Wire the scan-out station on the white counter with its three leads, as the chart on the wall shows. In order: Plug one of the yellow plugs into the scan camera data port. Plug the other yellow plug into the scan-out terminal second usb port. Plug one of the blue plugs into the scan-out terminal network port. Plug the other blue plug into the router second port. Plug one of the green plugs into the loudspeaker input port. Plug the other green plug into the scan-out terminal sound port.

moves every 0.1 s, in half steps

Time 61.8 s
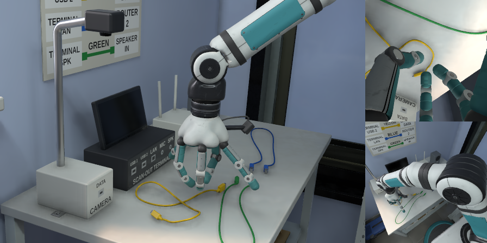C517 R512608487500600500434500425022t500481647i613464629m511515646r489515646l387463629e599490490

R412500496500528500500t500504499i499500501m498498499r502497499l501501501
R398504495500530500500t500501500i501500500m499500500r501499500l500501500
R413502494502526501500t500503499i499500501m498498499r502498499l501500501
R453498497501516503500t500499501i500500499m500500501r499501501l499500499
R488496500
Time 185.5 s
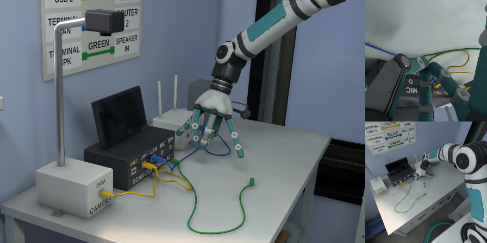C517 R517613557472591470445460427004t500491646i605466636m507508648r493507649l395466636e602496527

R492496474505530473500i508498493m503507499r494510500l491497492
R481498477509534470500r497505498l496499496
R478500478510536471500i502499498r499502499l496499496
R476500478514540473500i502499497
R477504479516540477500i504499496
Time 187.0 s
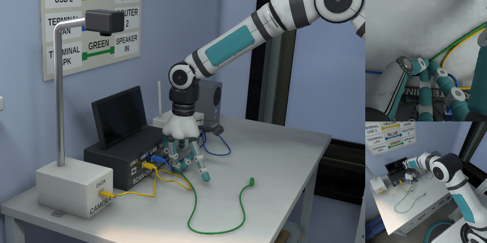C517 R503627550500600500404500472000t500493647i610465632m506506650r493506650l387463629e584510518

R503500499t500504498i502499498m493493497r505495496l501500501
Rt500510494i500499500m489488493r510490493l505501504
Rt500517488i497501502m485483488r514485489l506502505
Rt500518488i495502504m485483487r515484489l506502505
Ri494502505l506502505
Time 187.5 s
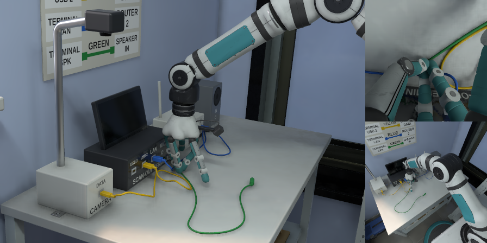C517 R503627550500600500404500472000t500494646i606466635m505503650r494503650l393465634e584510518

Ri494502505l506502505
Ri494502504l506502504
R504500500i496501503l506502504
R507502500i498501501l506502504
R519504495i497501502l507502504
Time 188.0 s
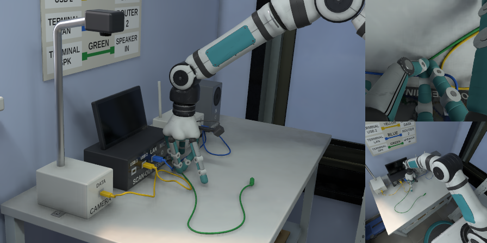C517 R504627550500600500404500472000t500494646i600468640m505503650r494503650l401468639e585510518

R532504489t500517489i498501501l507502504
R543504486i497501502l507502504
R550506483i497501502l505502503
R552504483i497501502l504501502
R552504483i498500501
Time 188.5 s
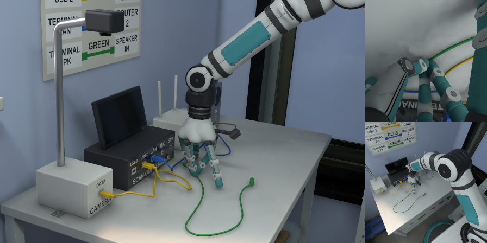C517 R515627546499600501404500472000t500495646i595469643m505503650r494503650l410471645e590503516

R552506483
R550506483
R544506485
R534504490i499501500
R522506495
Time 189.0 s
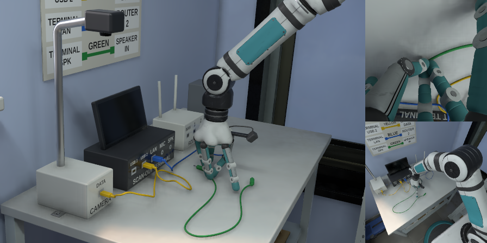C517 R524627542499600501404500472000t500495646i594469643m505503650r494503650l411471645e595496514

R511506497i499501501
Ri497501501
hold
R508504498i499500500
R510498499t500511492i506498497m489489491r511491491l495499498
R512486500t500498497i515495491m498501497r502502496l487496492
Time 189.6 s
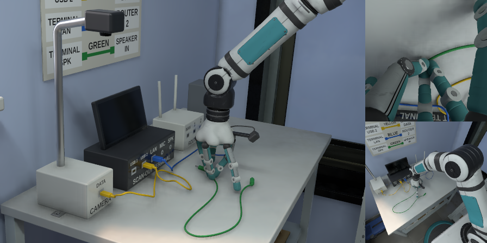C517 R525627542500600500404500472000t500494646i594470643m506503650r494503650l408470644e596496514

R519464504t500486501i518494487m505510497r499506495l483495489
R527444509t500487501i515495488m506512499r498507496l484495489
R538432511i510497492m506513501r496511500l487496490
R541430513m503506499r496508501
R536446510
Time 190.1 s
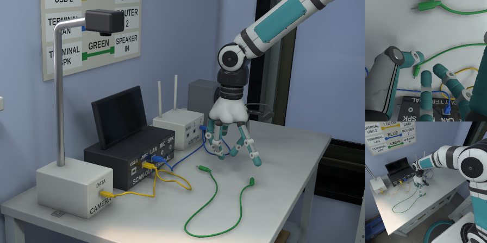C517 R533611544500600500404500472020t500481647i613463629m511515647r490514646l388464630e607487512

R525464508
R513482505
R506494501
hold
hold
R494504506500492500500t500499500m501501500r499501500
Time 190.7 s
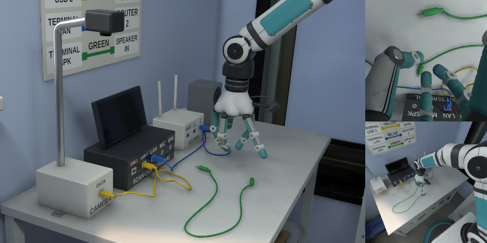C517 R536608545500600500404500472021t500481647i613464629m511515646r489515646l388464629e610485511

R484512511500482500500
R468526518500468500500
R458536524500456500500
R453544528500450500500
R453548528499452502500
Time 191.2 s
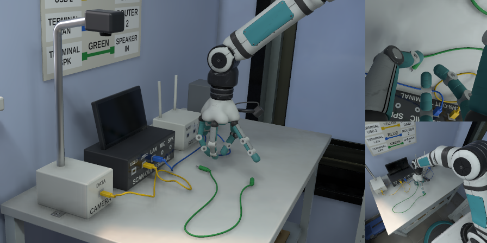C517 R526616550501600500419501442024t500480647i613464629m512516646r489516646l388464629e600493516

R464548521501462503500
R480544514501476503500
R491534507501488503500
R499526502
R502516501
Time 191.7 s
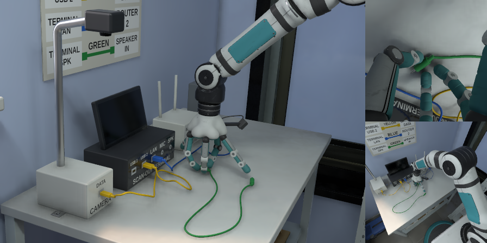C517 R520627553500600500433500426024t500480647i613464629m512516646r488516646l388464629e593501520

R503508502t500502500m499499500r501499500
Rt500504500m497497500r502496500
R503506499
R503506499t500504500m497497500r503496500
Rt500504500m497497500r503497500
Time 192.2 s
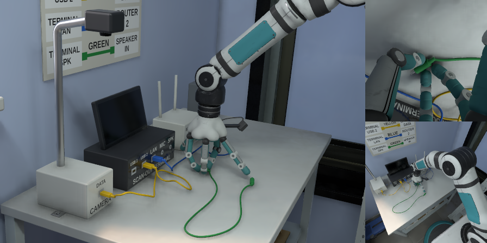C517 R520628553499600500432500426015t500484646i613464629m510513646r491512646l388464629e592502520

Rt500504500m497497500r503497500
Rt500504500m497497500r503496500
Rt500499500m499498500r499500500
Rt500506497i499500501m497496497r503496497l501500501
Rt500512492i496501504m494492493r506491493l505501504
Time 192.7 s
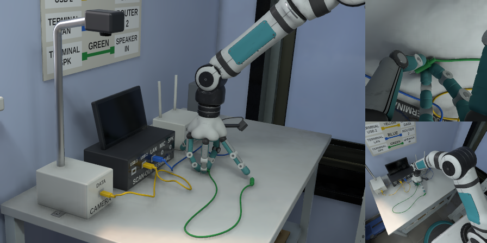C517 R520628553499600500432500426010t500487646i613464630m507510646r493510646l388464630e592501520

Rt500517489i493502506m492489491r509488491l506502505
Rt500516490i493502506l506502505
Rt500515491i494502505m493489493l506502505
Ri494502505l506502505
Ri494502505l506502504
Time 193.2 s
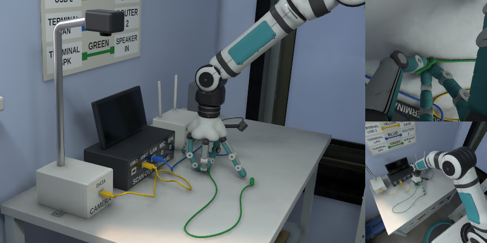C517 R520628554499600500432500426007t500488645i603466637m507510645r493510645l397466637e592502520

Rl506502504
Rl506502504
Rt500514491l507502504
R503500499l507502504
R503492499l506502503
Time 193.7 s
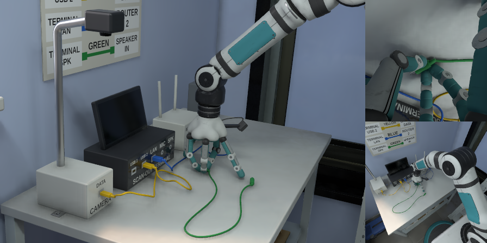C517 R520628553500600500432500426007t500488645i600468640m507510645r494510645l407469643e592502520

R504478500498500499500r507488492l505502503
R504464500497498501500
R504458505490496505500
R507458509482490510500
R511468513475486515500
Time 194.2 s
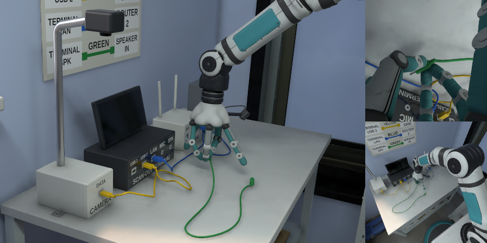C517 R520619554495599490437489423007t500488645i600468640m507510645r494510645l411471645e597498520

R510478515469482521500
R506488517468482525500
R499494518474484528500
R484500519481488524500
R472504520488492516500
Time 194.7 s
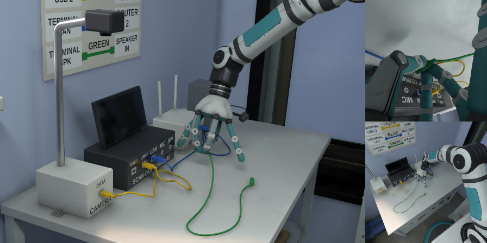C517 R518617558477591466454459421007t500488645i600468640m507510645r494510645l411471645e600500530

R463508520493496508500
R456506518498500503500
R458504515
R465502512
R476500509
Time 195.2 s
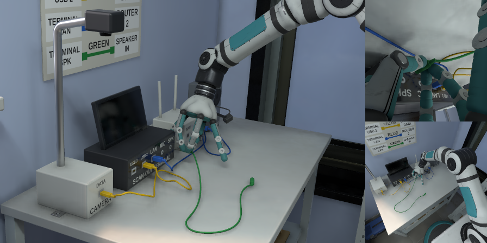C517 R507619563475590464455456422007t500488645i600468640m507510645r494510645l411468645e594509534

R485498505
R493498500m494488492r506488493
hold
hold
R497498498503502499500
